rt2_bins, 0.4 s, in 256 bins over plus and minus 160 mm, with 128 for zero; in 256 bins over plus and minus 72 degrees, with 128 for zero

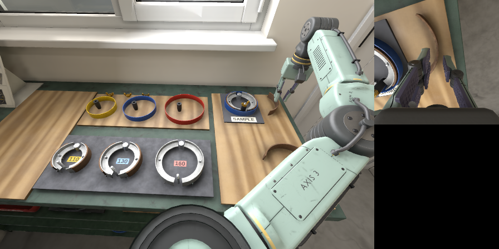R 780 -363 73, 0 1 -100, -27 -96 -1, 22. Base. Camera 235 3 491, 67 3 -74, 4 -100 0

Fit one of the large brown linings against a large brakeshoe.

0 129 128 126 128 128 128 208 128 128 128
